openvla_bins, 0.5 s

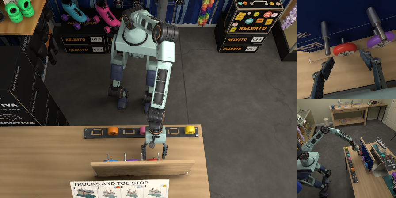R 29 288 1320, -2 78 62, -100 1 -5, 85. Base. Camera 1400, 4 -46 -89

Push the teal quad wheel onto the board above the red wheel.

141 48 158 126 128 127 114 128 128 128
